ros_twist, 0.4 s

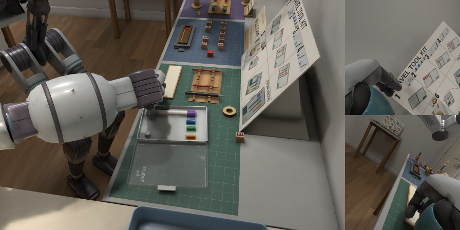R 526 -4 14, -14 24 -96, -45 85 28, 28, tips 24 25 133, 25 91 135, 9 55 93. L 570 407 368, 0 0 -100, -100 0 0, 119, tips 21 14 152, 30 -130 154, 6 -130 154. Camera 1068 -568 643, -48 57 -66, 78 62 -3

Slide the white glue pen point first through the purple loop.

right_twist: {linear: {x: 0.036, y: 0.019, z: -0.002}, angular: {x: 0.00, y: 0.00, z: 0.00}}
right_gripper: {position: 0.028}
right_thumb: {thumb_x: 0.000, thumb_y: 0.000, thumb_z: 0.000}
right_index: {index_x: 0.000, index_y: 0.000, index_z: 0.000}
right_middle: {middle_x: 0.000, middle_y: 0.000, middle_z: 0.000}
left_twist: {linear: {x: 0.000, y: 0.000, z: 0.000}, angular: {x: 0.00, y: 0.00, z: 0.00}}
left_gripper: {position: 0.119}
left_thumb: {thumb_x: 0.000, thumb_y: 0.000, thumb_z: 0.000}
left_index: {index_x: 0.000, index_y: 0.000, index_z: 0.000}
left_middle: {middle_x: 0.000, middle_y: 0.000, middle_z: 0.000}
